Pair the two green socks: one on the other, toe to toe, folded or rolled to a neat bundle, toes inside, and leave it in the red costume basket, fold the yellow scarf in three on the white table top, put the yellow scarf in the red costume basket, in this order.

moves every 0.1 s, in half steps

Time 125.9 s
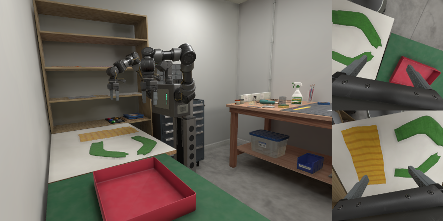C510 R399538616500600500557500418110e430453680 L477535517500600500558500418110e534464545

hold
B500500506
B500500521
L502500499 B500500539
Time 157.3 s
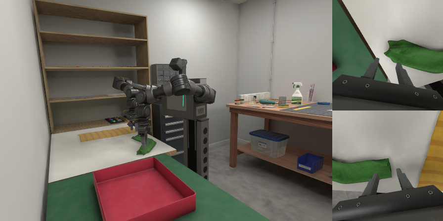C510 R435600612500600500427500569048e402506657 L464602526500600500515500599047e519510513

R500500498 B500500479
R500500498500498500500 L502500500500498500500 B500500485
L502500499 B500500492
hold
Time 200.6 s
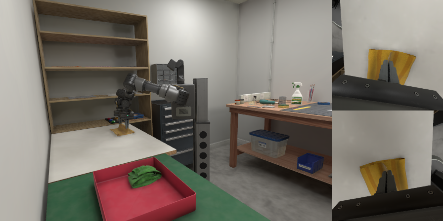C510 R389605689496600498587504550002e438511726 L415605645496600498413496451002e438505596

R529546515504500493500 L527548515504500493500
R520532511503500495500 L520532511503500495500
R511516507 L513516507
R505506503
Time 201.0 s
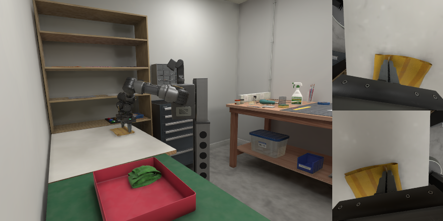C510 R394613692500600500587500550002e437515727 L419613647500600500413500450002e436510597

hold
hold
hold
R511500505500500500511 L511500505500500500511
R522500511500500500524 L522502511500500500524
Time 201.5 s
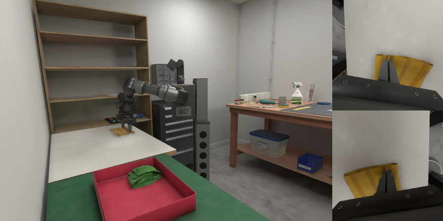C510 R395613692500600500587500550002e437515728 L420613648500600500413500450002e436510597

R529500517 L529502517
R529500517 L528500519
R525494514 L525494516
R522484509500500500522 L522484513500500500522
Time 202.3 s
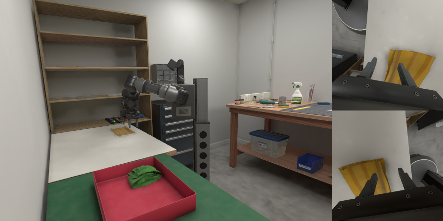C510 R404604693499600500587501549058e441508736 L426604656500600500413500450058e439505602

R503484488 L490482506e508484508
hold
hold
hold
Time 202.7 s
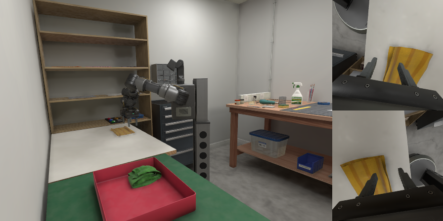C510 R405602692500600500587500549058e441507735 L425602656500600500413500450058e440503603

hold
R491512494500500502500 L493514496500500502500
R482528488497500503500 L484532490
R478552487497500503500e487532485 L482552490497500503500
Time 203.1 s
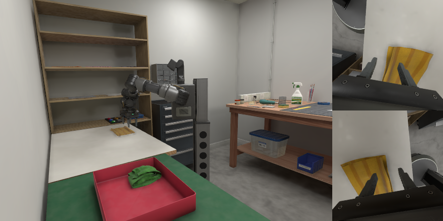C510 R403605691499600499587501549058e440509734 L424605656499600500413499451058e439505603

R480564489497500503500 L486564491497500503500
R489554495499500504500 L493554496
R496534499 L499534498500500502500
R502516499 L500514500
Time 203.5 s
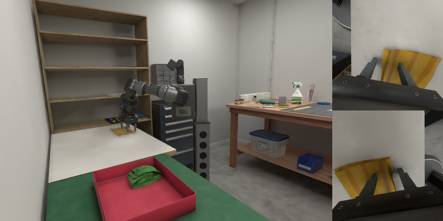C510 R400615689497600498587503549058e438516732 L421615655498600498413497451058e437513605

hold
hold
R500506498498500500486 L502504500500500500485
L500504500
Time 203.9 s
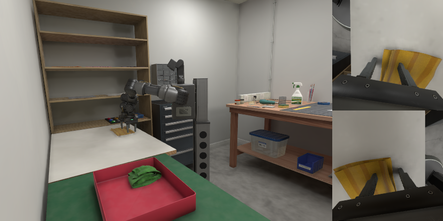C510 R400615689497600499587503550058e438516731 L421615655497600499413497450058e437513605

hold
hold
R497506497500500500500
R497506497500500500485 L498504500500500500490
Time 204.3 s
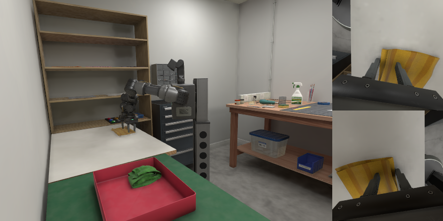C510 R401615689497600498587503550044e438516731 L422615655497600498413497450044e437513605

L498504500500500500490
L500504500500500500495
hold
hold
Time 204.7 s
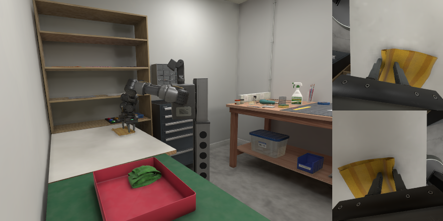C510 R400615689496600498587504550029e438516731 L421615654496600498413496450033e437513605

hold
hold
hold
hold
hold
hold
hold
L500504500
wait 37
R501506502500500498490 L500504500500500498490
R501506502500500498490 L500504500500500498490
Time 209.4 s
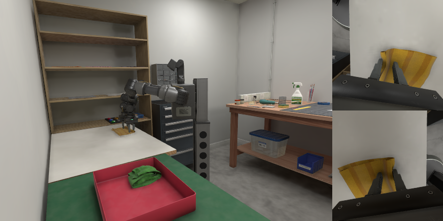C510 R400615689496600498587504550025e438516732 L421615654496600498413496450029e437513605

R500506502500500498490 L498504500500500498490
L500504500500500498494
R501506502502500499497
hold
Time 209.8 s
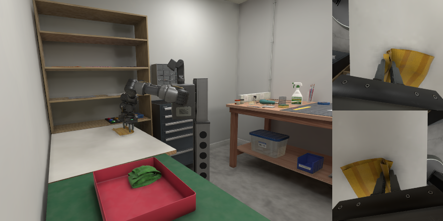C510 R400615689496600498587504550013e438516731 L421615654497600498413496450015e437513605

hold
hold
R501506502500500498494 L502506500500500500493
R501506502500500498494 L500506498500500500493
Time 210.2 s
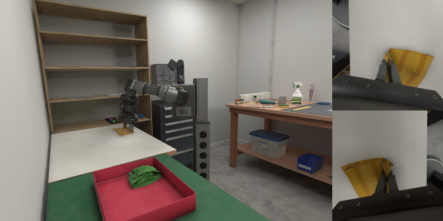C510 R400615689497600498587504550005e438516731 L421615654497600498413496450007e437513605

hold
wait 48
R498506500 L499506498
hold
hold
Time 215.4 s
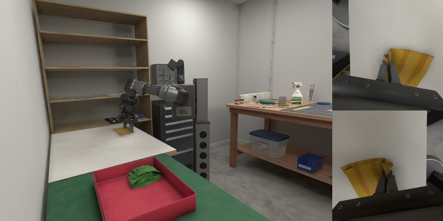C510 R400615689497600498587504550005e438516731 L421615654496600499413496450007e437513604

R494492499 L495494497
R489476495 L489476493
R482444490 L482444490500500498495e509456490
R479416485 L477416484
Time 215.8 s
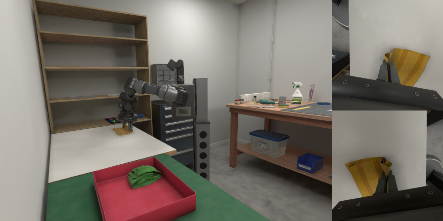C510 R398610688497600498587503550005e438513729 L418610653497600499413497450006e438509603

R475398484 L475398482
R473396483500504500500 L472396481500502500500
R480400487500514500500e516440475 L466400480498514500500
R496410493500526498500e518446484 L462410477499526498500
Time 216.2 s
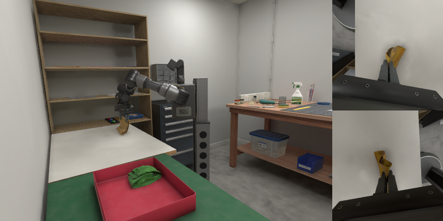C510 R393590684497600498589504546005e440501724 L413590649497600499411497454002e442496599

R515416499500536498500e518454500 L466416478499536498500
R531420501500542498500e522452511 L474420480500542498500
R545422500500544498500e531440516 L488424483500544498500
R557424501501544496500e541430518 L497426485500544498500
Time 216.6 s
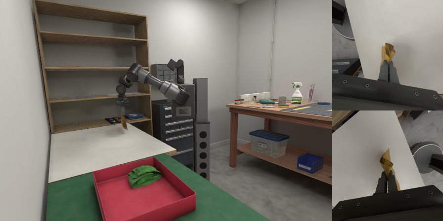C510 R398573685498600499598503520005e445490726 L407573645499600499402499480002e447485597

R570430498501544496500e544434523 L509430490500544498500
R577436497500544498500e545438525 L518434494500544498500
R579442498500542498500e547442525 L521440499500542500500
R575446497501538496500e542452522 L518446500500538500500
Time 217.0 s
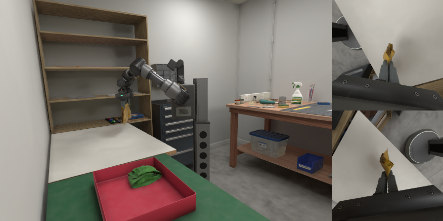C510 R413559684499600500599501489005e455477730 L410559644499600500401499510002e454475596

R557460495501528496500e529470517 L515462499500528498500
R536474494500518498500e521478509 L510476500500520498500
R515490497500510498500e512486503
Re506494501 L500498500
